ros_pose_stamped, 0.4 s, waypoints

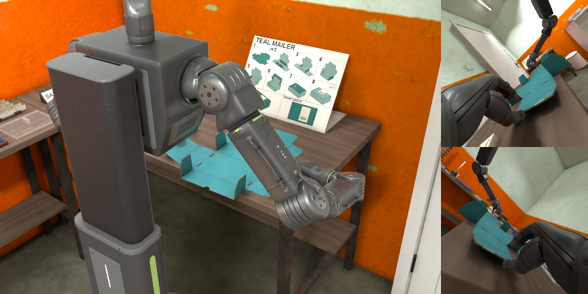R 391 -239 43, 17 61 -78, 20 75 63, 27, tips 13 20 105, 18 59 105, 4 60 105, -10 60 102, -23 62 92. L 393 249 43, 16 -61 -78, -20 75 -63, 23, tips 13 -24 104, 18 -58 105, 4 -61 105, -10 -60 102, -23 -62 92. Base. Camera -688 -763 879, 69 51 -51, 58 -81 -3
right_pose: {position: {x: 0.3911, y: -0.2392, z: 0.0434}, orientation: {x: 0.125, y: 0.934, z: 0.332, w: 0.044}}
right_gripper: {position: 0.0274}
right_thumb: {thumb_x: 0.0127, thumb_y: 0.0197, thumb_z: 0.1046}
right_index: {index_x: 0.0177, index_y: 0.0593, index_z: 0.1048}
right_middle: {middle_x: 0.0035, middle_y: 0.0601, middle_z: 0.1052}
right_ring: {ring_x: -0.0103, ring_y: 0.0600, ring_z: 0.1023}
right_little: {little_x: -0.0235, little_y: 0.0622, little_z: 0.0919}
left_pose: {position: {x: 0.3928, y: 0.2491, z: 0.0431}, orientation: {x: -0.121, y: 0.934, z: -0.332, w: 0.042}}
left_gripper: {position: 0.0228}
left_thumb: {thumb_x: 0.0131, thumb_y: -0.0238, thumb_z: 0.1039}
left_index: {index_x: 0.0175, index_y: -0.0579, index_z: 0.1050}
left_middle: {middle_x: 0.0036, middle_y: -0.0606, middle_z: 0.1051}
left_ring: {ring_x: -0.0103, ring_y: -0.0602, ring_z: 0.1023}
left_little: {little_x: -0.0229, little_y: -0.0616, little_z: 0.0921}
base: {forward: 0.0000, left: 0.0000, turn_left: 0.000}

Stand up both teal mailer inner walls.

right_pose: {position: {x: 0.3911, y: -0.2392, z: 0.0374}, orientation: {x: 0.107, y: 0.935, z: 0.335, w: 0.040}}
right_gripper: {position: 0.0260}
right_thumb: {thumb_x: 0.0128, thumb_y: 0.0194, thumb_z: 0.1047}
right_index: {index_x: 0.0177, index_y: 0.0596, index_z: 0.1057}
right_middle: {middle_x: 0.0035, middle_y: 0.0595, middle_z: 0.1052}
right_ring: {ring_x: -0.0103, ring_y: 0.0598, ring_z: 0.1023}
right_little: {little_x: -0.0235, little_y: 0.0610, little_z: 0.0919}
left_pose: {position: {x: 0.3928, y: 0.2491, z: 0.0371}, orientation: {x: -0.103, y: 0.936, z: -0.336, w: 0.038}}
left_gripper: {position: 0.0235}
left_thumb: {thumb_x: 0.0128, thumb_y: -0.0236, thumb_z: 0.1041}
left_index: {index_x: 0.0176, index_y: -0.0570, index_z: 0.1052}
left_middle: {middle_x: 0.0036, middle_y: -0.0596, middle_z: 0.1051}
left_ring: {ring_x: -0.0103, ring_y: -0.0592, ring_z: 0.1023}
left_little: {little_x: -0.0228, little_y: -0.0614, little_z: 0.0921}
base: {forward: 0.0000, left: 0.0001, turn_left: 0.000}
